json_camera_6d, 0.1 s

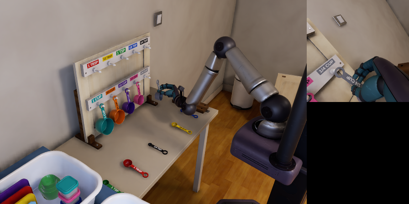R 39 -71 1527, -90 -10 43, 39 -62 68, 11, tips 15 34 124, 24 60 125, 6 60 125, -10 43 56, -22 42 51. Base. Camera 904, 1 -85 -52
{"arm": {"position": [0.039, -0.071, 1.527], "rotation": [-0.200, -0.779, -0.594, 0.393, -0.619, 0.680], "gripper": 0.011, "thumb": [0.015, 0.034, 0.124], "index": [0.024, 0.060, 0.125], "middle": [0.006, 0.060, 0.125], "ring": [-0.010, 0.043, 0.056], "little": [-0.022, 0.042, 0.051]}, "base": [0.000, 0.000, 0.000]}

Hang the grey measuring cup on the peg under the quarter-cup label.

{"arm": {"position": [0.021, -0.081, 1.541], "rotation": [-0.123, -0.864, -0.488, 0.542, -0.470, 0.697], "gripper": 0.000, "thumb": [0.016, 0.053, 0.117], "index": [0.023, 0.052, 0.122], "middle": [0.005, 0.050, 0.121], "ring": [-0.010, 0.043, 0.055], "little": [-0.021, 0.042, 0.051]}, "base": [0.000, 0.000, 0.000]}
